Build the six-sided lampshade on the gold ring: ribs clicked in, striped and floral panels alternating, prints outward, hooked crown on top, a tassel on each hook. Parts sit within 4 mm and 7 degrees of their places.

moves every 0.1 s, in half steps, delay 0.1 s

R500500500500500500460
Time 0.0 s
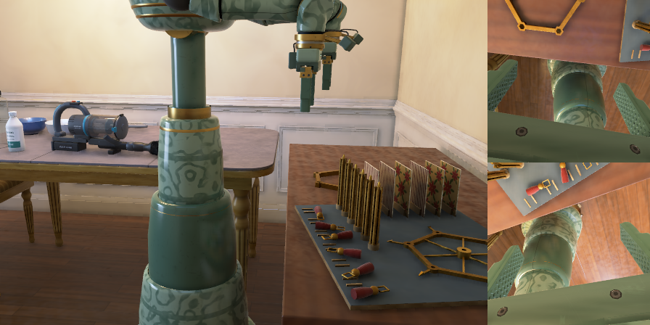C515 R540532502500600500478500402110e468468507 L565528585500600501478501403110e501466616

R500502497500494500460 L499502508500502500500
R502506490500484500460 L500506521500504500500
R504512480500470500465 L503514540500508500500
R506518471500456500500 L503520558500514500500
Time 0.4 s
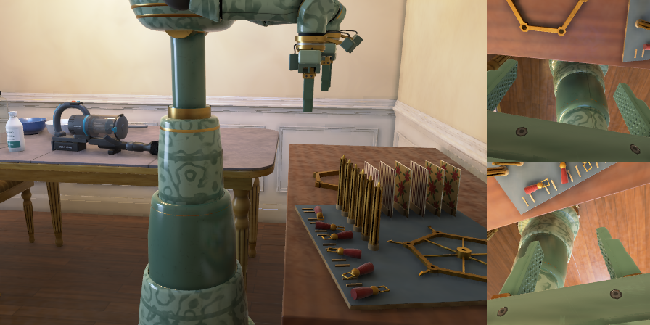C515 R541534500500600500490500400036e469468504 L565530589500600501474501403110e501466619

R508524464500444500500 L505526575500518500500
R510526460500438500500 L505532588500522500500
R509526458500434500500 L506536595500522500500
R509526458502434499500 L506536598499522498500
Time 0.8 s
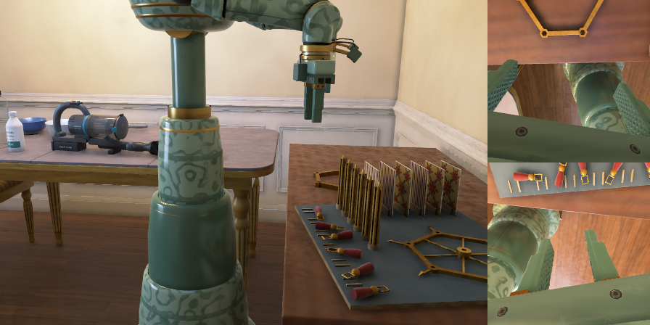C515 R543540491500600500534500406036e473465493 L566537607500600501460501408110e501467633

R510528457502434499500 L506534601499522498500
R510528457500432500500 L506534601502524499500
R510526457500432500500 L506534598502524499500
R509526455500434500500 L506534595500522500500
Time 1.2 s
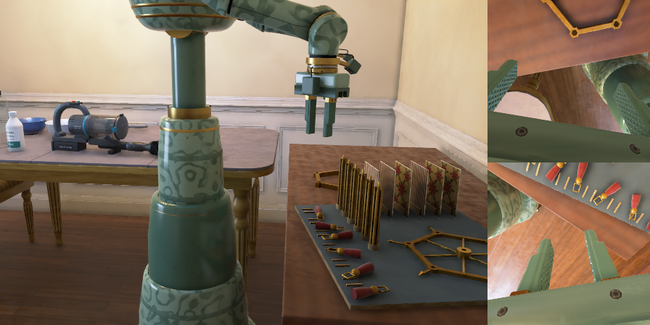C515 R545546482500600500575500434036e479461485 L567545629500600501444501417110e502464646

R507526459500438500500 L506530590500520500500
R507524465500442500500 L506526577502518499500
R506518471500454500500 L503520558502514499500
R504512480502468499500 L500514540500508500500
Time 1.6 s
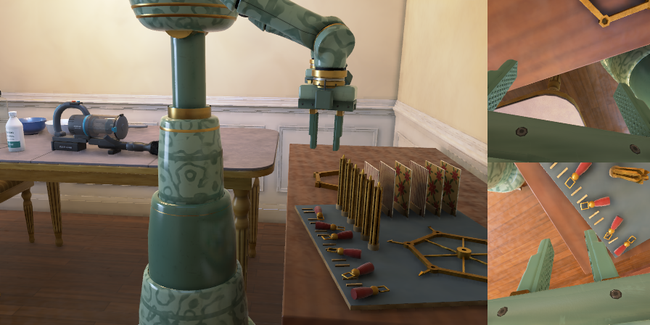C515 R547551474499600500595501470036e486457483 L569551645500600501433501425110e506461653

R502506490502482499500 L501506523499504498500
R502502496500492500500 L499502508
hold
hold
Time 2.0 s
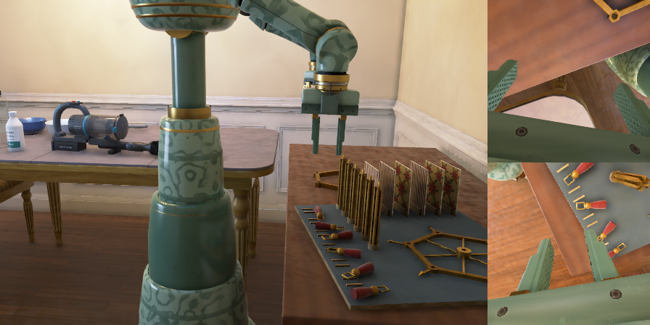C515 R547552472500600501598501479036e488456483 L569552648501600500432501427110e506461655

hold
B500501504
B500504516
R498498501 B500509531
B500513546
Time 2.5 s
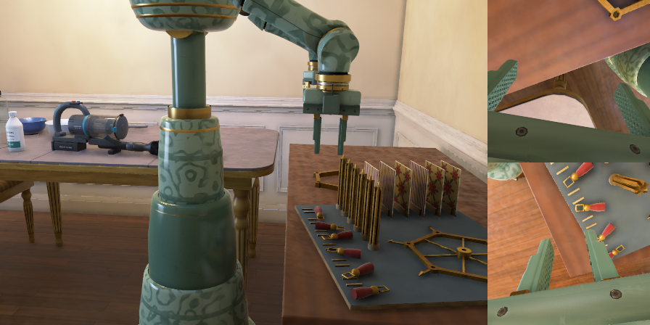C515 R550552476500600501598501481036e493456486 L566552652501600501434501424110e503461658

B500517557
B499519566
B499520570
B499520571
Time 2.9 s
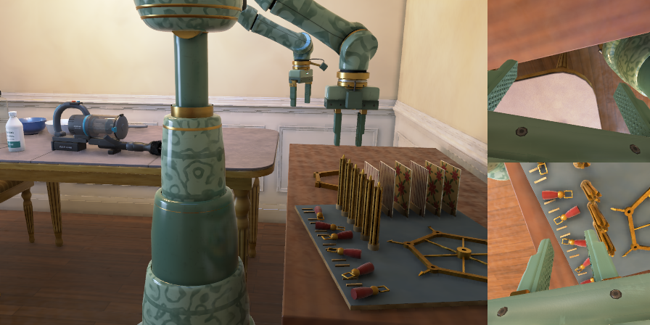C515 R567552500499600500600501499036e509456500 L552552677500600500449501414110e487461672

B499519568
B499517562
B500515551
B500511538
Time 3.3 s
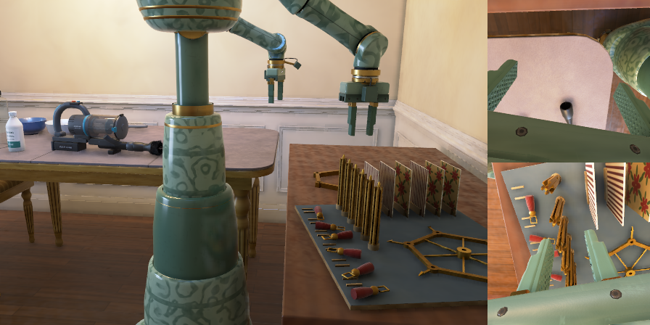C515 R580552530499600500598501519036e523456517 L530552700500600500467500406110e469461682

B500507523
hold
hold
hold
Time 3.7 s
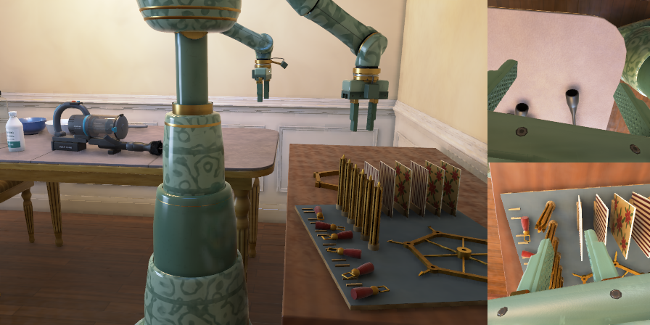C515 R582552539499600500597501524036e525456522 L523552706500600500472500404110e465461683

hold
hold
hold
hold
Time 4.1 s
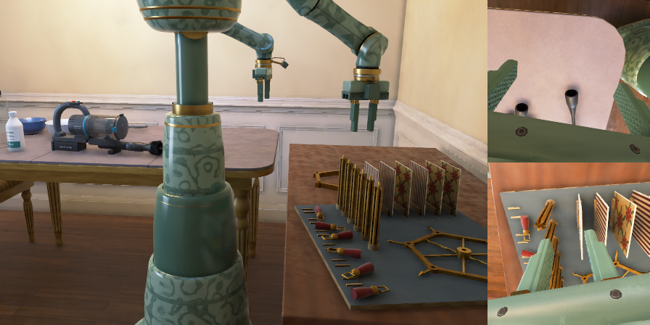C515 R582552539499600500597501524036e525456521 L524552705500600501472501404110e465461683

hold
Re498506494
R500498500 L500498500
Re492514488 Le491512502
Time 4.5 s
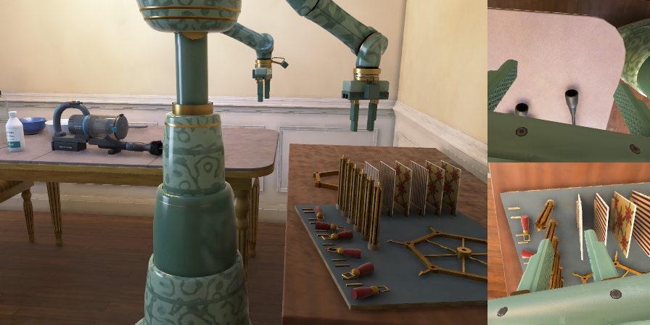C515 R582552538499600500597501524036e525457521 L524552705500600501472501404110e464462684

Re491518487
Re491520487 Le490518504
Re492518488 Le490516504
Re491520487 Le488518505
